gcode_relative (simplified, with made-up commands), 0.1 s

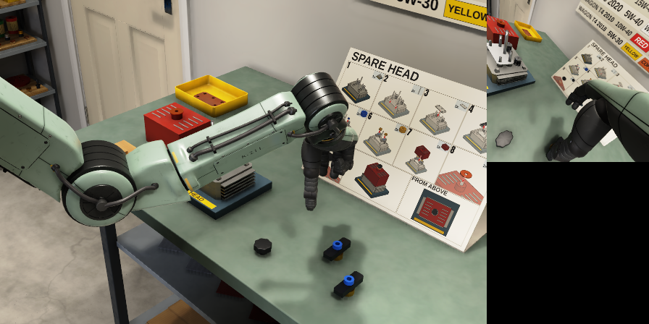R 674 -311 148, 0 0 -100, 97 23 0, 92, tips 19 1 148, 30 111 150, 8 112 150, -13 48 79. Base. Camera -167 -759 785, 68 51 -53, 59 -80 0

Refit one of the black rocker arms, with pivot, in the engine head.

G91 G1 X-1.0 Y-12.7 Z-14.8 A0.1 B0.0 C-4.1 S92.3
